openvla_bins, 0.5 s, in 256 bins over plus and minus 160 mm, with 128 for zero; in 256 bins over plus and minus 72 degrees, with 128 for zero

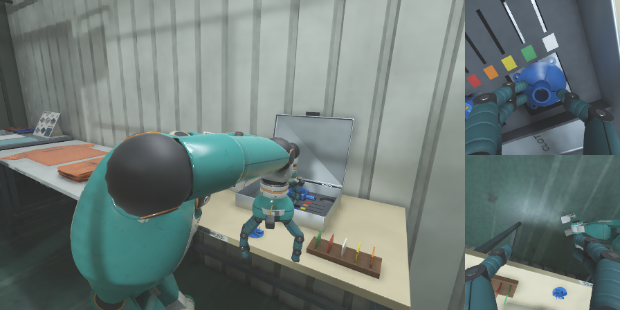R 88 225 571, -2 97 25, -98 -6 18, 96, tips 0 -57 146, 12 56 147, -12 56 147. L 243 210 1092, -1 97 26, -88 12 -46, 44, tips 0 31 145, 12 -30 146, -12 -30 147. Base. Camera 511, 1 -97 -25

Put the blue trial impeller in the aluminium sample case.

128 128 128 128 128 128 195 128 128 128 128 128 128 128 128 128 125 96 116 128 124 127 91 128 128 128 128 128 128 128 128 128 128 128 128
